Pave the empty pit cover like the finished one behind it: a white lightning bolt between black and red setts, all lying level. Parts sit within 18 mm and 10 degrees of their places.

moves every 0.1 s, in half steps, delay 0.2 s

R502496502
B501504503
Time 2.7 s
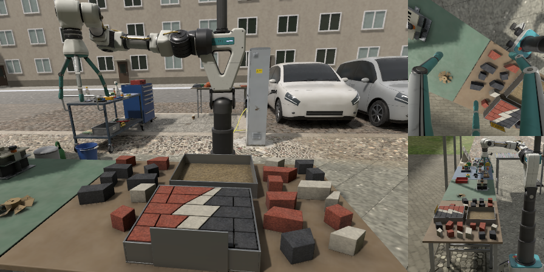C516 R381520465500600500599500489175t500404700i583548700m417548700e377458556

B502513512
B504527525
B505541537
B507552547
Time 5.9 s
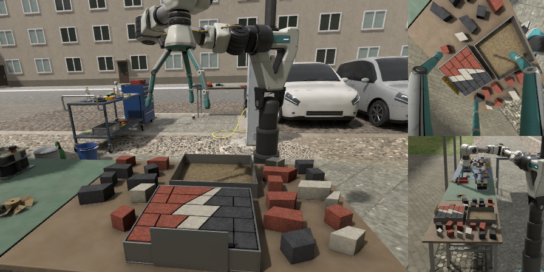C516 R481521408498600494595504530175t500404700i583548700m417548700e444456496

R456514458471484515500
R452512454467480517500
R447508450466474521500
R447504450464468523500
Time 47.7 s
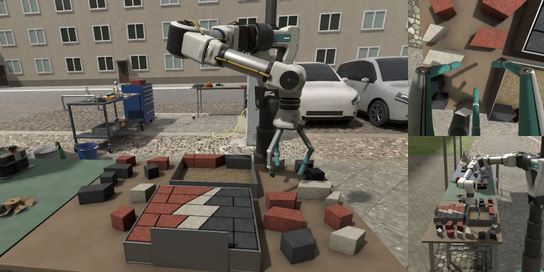C516 R567578411500600500408499540087t500451700i543525699m457525699e489475439

R620516409498464500500
R600518425498470500500
R573516445498478498500
R545512468498486498500
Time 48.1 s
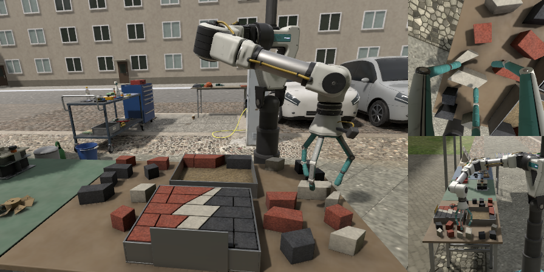C516 R586581396499600501402499520087t500451700i543525699m457525699e510479430

R523504484
R510500495
hold
hold
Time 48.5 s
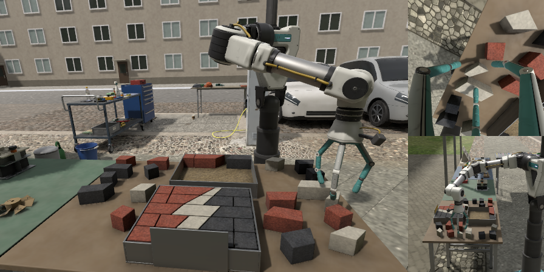C516 R592583391500600500401500514087t500451700i543525699m457525699e517480429

hold
hold
hold
R498496504
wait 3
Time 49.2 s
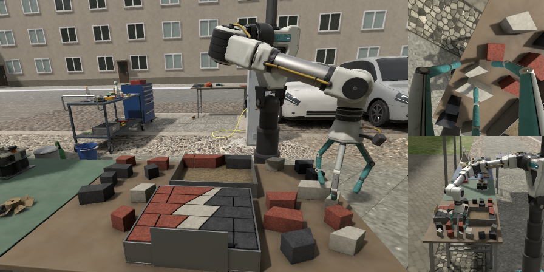C516 R592583391500600500401500514087t500451700i543525699m457525699e516480429

hold
R500516502500498500500t500503500i497499500m503499500
R498534502t500505500i496498500m504498500
R498542504t500505500i496498500m504497500
R500536502t500505500i496497500m504497500
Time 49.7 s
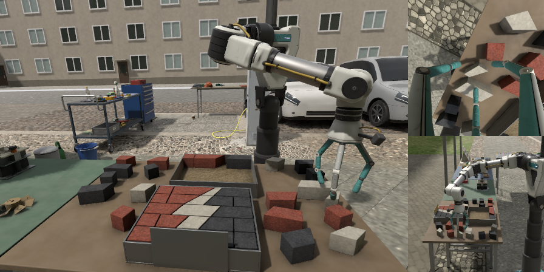C516 R591584391500600500401500514084t500452700i542524699m458524699e516481429

R500522502t500505500i496497500m504498500
Rt500505500i496497500m504498500
Rt500505500i496497500m504498500
Rt500505500i496498500m504498500
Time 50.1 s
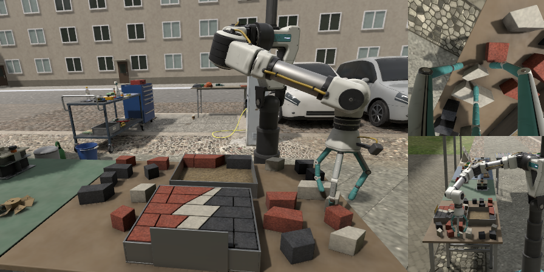C516 R591589391500600500401500513073t500458700i538522699m463521699e517484429

Rt500505500i496498500m504498500
Rt500505500i496498500m504498500
Rt500505500i496498500m504498500
Rt500505500i496498500m504498500
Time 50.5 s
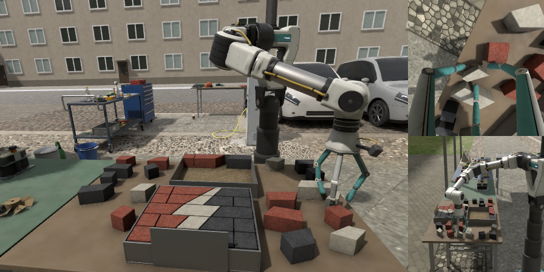C516 R591590391500600500401500513060t500465700i533519699m468519699e517484429

Rt500505500i496498500m504497500
Rt500505500i496498500m504497500
Rt500505500i496497500m504497500
Rt500505500i496497500m504498500
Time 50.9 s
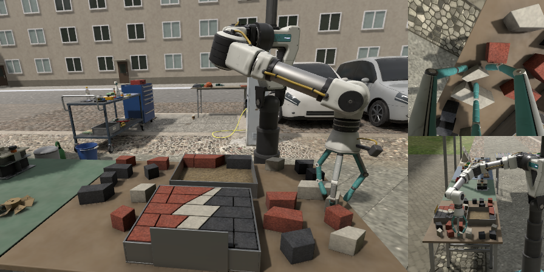C516 R591590391500600500401500513049t500471700i528516700m473516699e517484429

Rt500505500i496497500m504498500
Rt500505500i496498500m504498500
Rt500505500i495498500m504498500
Rt500505500i495498500m504498500
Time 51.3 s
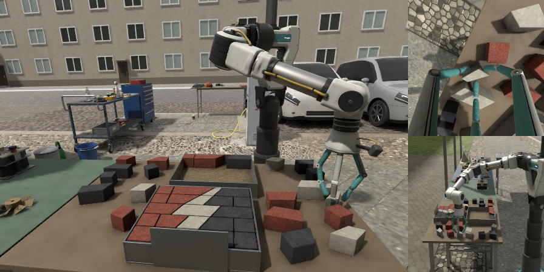C516 R591590391500600500401500513037t500478700i523513699m478513699e517484429

Rt500505500i499500500m504498500
Rt500506500
Rt500501500m499500500
Rt500504498i493496498m505496498
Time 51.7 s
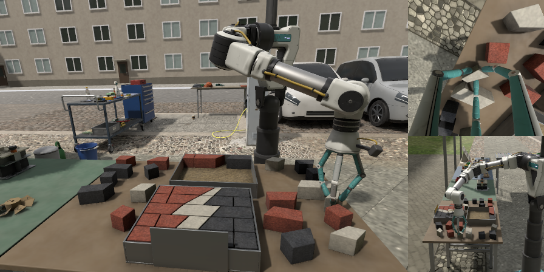C516 R591590391500600500401500513028t500483700i520512700m482511699e517484429

Rt500507497i488493497m510493497
Rt500511496i485491495m515491495
Ri487493496
hold
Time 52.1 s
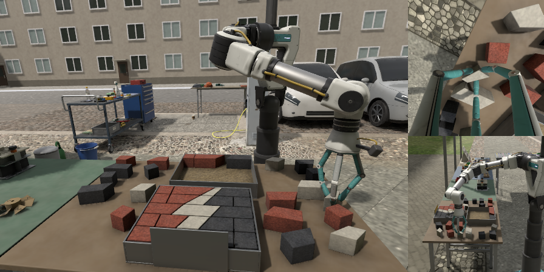C516 R591590391500600500401500513025t500485699i518510699m482510699e517484429

Rm514491495
hold
R502494504
R502490504
R502480504
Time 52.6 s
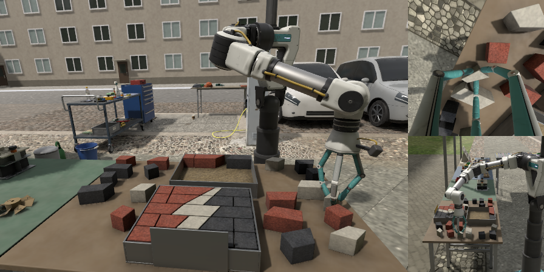C516 R591590391500600500401500513024t500485699i517510699m482510699e517484429

R500466502
R500444502i487495496
R498416504
R489406513t500511496i486494495m516490494e472450498
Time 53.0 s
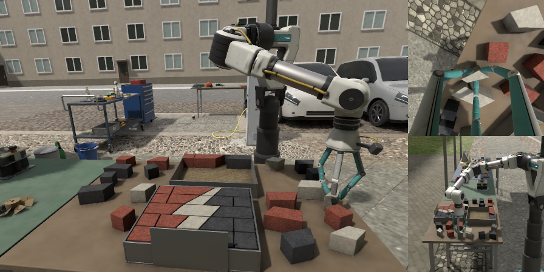C516 R591588391500600500401500513024t500485699i517510699m482510699e517483429

R475412530
R448436553
R423462577502498500500t500510497
R398480599
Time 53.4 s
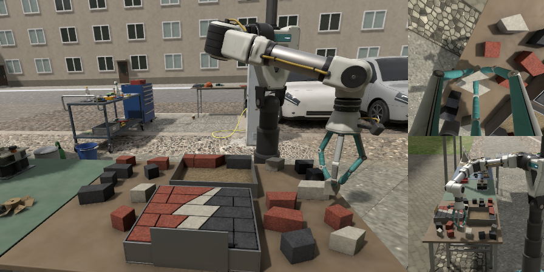C516 R590575393500600500401500513024t500486698i517511699m482510699e512476429

R386492615
R378496623500498502500
R375496626500498502500e369484580
R375496626
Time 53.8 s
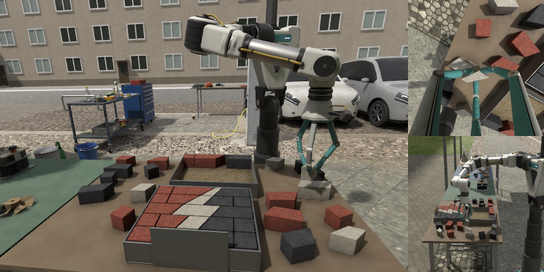C516 R573571408501600500401501512024t500486699i517511699m482510699e490472438

R375496626502498502500
R375498628
R375498626502496500500
R375498626
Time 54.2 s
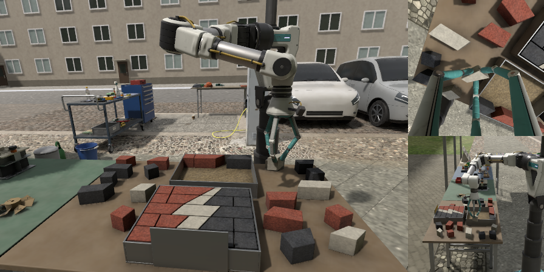C516 R553571427500600499401500511024t500486699i517511699m482510699e469470453

R377498625
R382502623502498502500
R391504612
R410506592
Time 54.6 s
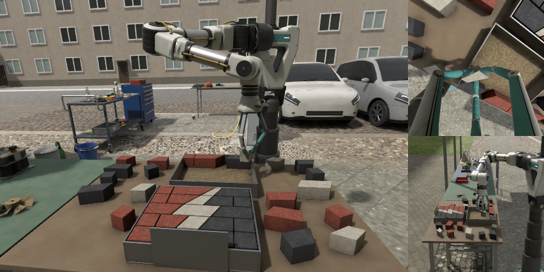C516 R532571447501600500400501510024t500486699i517511699m482510699e451469478

R434504568e461490624
R460502544
R482500524
hold
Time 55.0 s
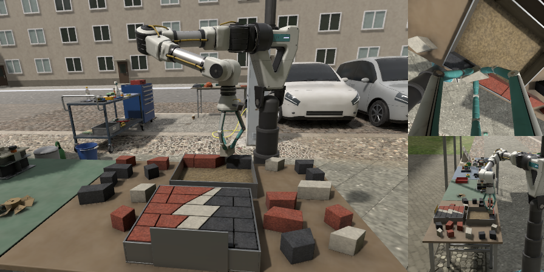C516 R518572461500600500400500509024t500486699i517511699m482510699e444467498

Rt499509497i488494496
hold
hold
hold
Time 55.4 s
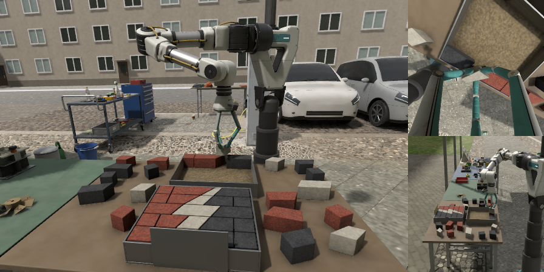C516 R516572463500600500400500509024t500486699i517511699m482510699e443467499

hold
R502498502
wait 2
R504504500498492500500
R504512498498486500500t499509497m517490493
R504524498498486500500
R504534500
R504540502
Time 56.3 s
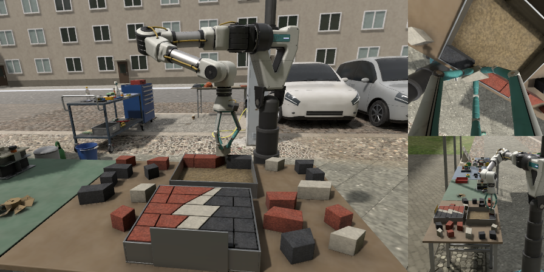C516 R517573462500600500400500506024t500486699i517510699m482510699e443467499

R504542504
R505536506
R507526507
hold
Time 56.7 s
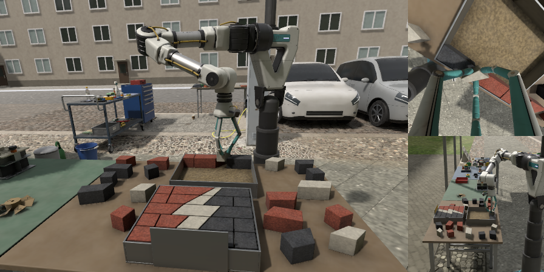C516 R517580462500600500400500502024t500485699i517510699m482510699e445468494

R505506506
R502500504
hold
hold
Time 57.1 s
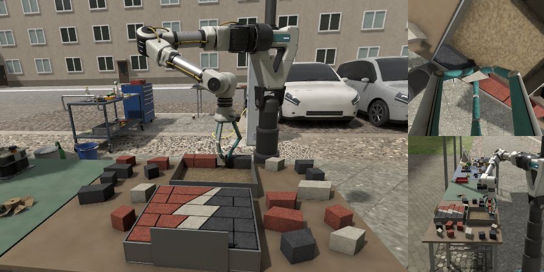C516 R518583463500600499400500502024t500486698i517510699m482510699e445468492

Rt500505499i494497498m509495497
Rt500501500i500500501m500500501
Rt500499500i501500500m499500500
Rt500498500i501501500m499500500
Rt500497500i501501499m498501499
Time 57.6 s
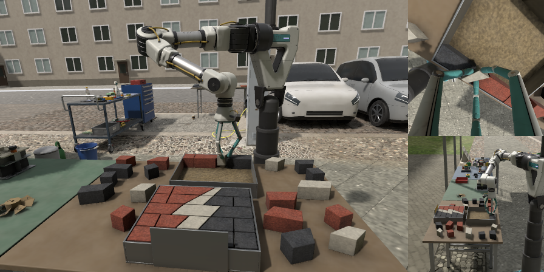C516 R518583463500600499400500503026t500486698i518511699m481511700e445468492

Rt500496500i502501500m497501500
R502492504t500486501i507504500m491505500
R504486502500498500500t500478501i512506501m484509501
R514476497500496500500t500475500i516509500m476513500
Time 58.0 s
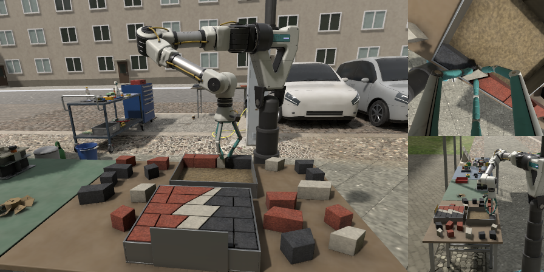C516 R517583463500600500400500503029t500484698i519512699m481511699e445468492

R531470491500492500500t500485500i513507500m486508500
R564474478500486500500t500494500i507504500m496502500
R597482465500480500500m503499501
R630490452500472500500
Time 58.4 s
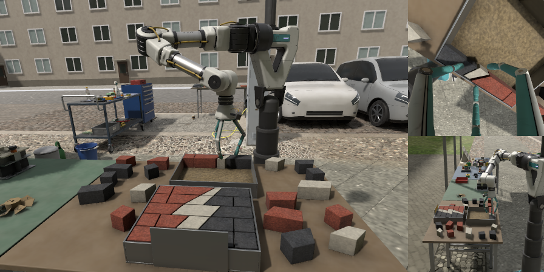C516 R519581462500600500400500501074t500457699i535521699m460523699e445468492

R654494444500468500500e605520324
R665496441500464500500e629520324
R671496441500464500500e644516337
R671498441500464500500e650516358
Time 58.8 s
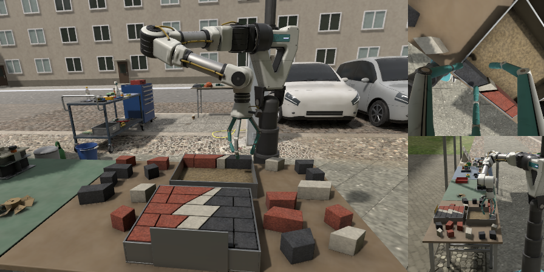C516 R539579454500600500401500485074t500457699i537522700m463522700e462472462

R673498440500462500500e654516378
R671502441498462500500e654518398
R669504441498462498500e653516416
R658512446500466498500
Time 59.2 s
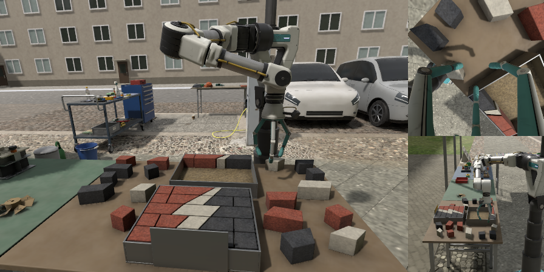C516 R563579445499600500405500468074t500457699i537522700m463522700e481474444

R640518451500470498500
R609518464500476498500
R576516475498484498500
R543508486498490498500
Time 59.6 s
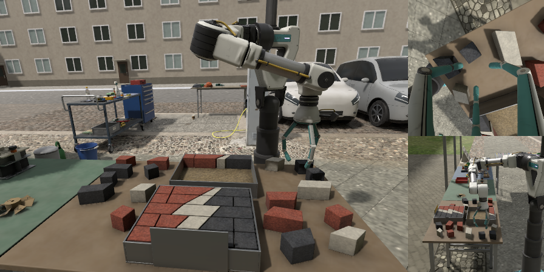C516 R588580436499600501413500450074t500457699i537522700m463522700e506477431

hold
hold
hold
hold
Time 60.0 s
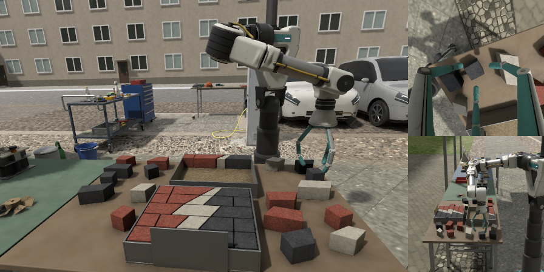C516 R598583432500600500417500444074t500457699i537522700m463522700e515479429

R502518502t500505501i496497500m504497500
R502534502
R502542502t500505500i496497500m505497500
R502536502t500506500i495498500m505497500
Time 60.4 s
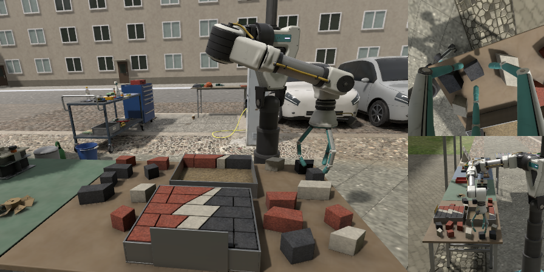C516 R598585432500600500417500444067t500460700i535520700m465520700e515480429

R502522502t500506500i495498500m505497500
Rt500505500i495498500m505497500
Rt500506500i496497500m505497500
Rt500506500i496497500m501500500
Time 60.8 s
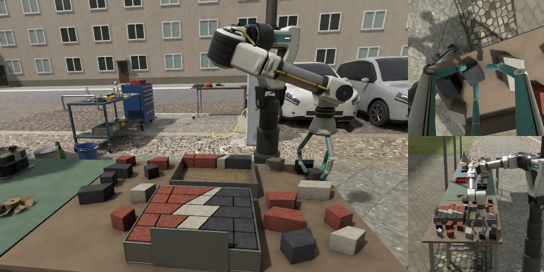C516 R598589432500600500417500444056t500467700i530518700m470517700e516483429

Rt500506500i496497500
Rt500500499i495497500
R500498502i495497500
Ri495497500
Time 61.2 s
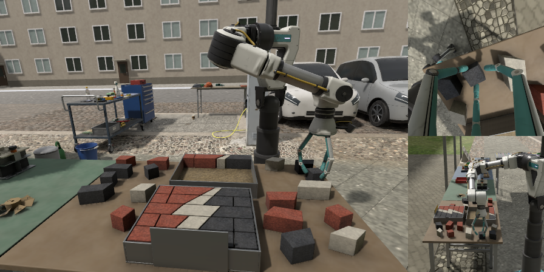C516 R598590432500600500417500444049t500471700i525514700m471518700e516483429

Ri495497500
Rt500499500i495497500
Ri495497500
Ri499500499m501498499
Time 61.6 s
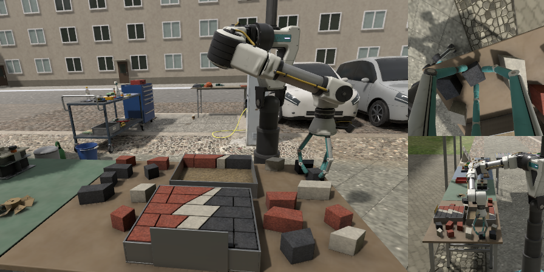C516 R598590432500600500417500444045t500468699i519511700m471518700e516483429

Rt500506499i492496497m509494498
Rt500513497i485492494m516490495
Rt500517496i480489493m521487494
Ri481489493
